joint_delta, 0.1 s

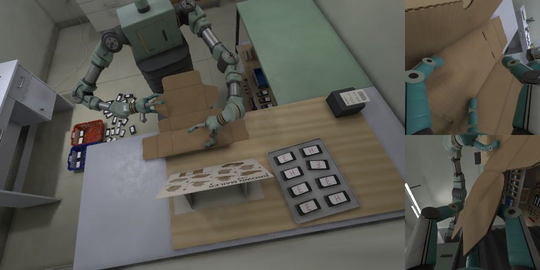R joints 22 60 -47 123 -36 30 -68, 381 -95 952, 23 97 2, -56 15 -81, 39, tips 0 -28 147, 24 12 146, -24 14 147. L joints 74 16 -72 42 -89 95 -113, 615 22 891, -16 -75 -64, -14 -62 77, 119, tips 0 68 147, 59 -34 146, -59 -34 146. Torso joints 326. Base. Camera 1062 -12 1785, -44 4 -90, 36 92 -13

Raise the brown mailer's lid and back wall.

R476494508500472510441499t500499500i500501500m500500500 L490495498486497495490516t500500500i507483496m500485499 B500500500
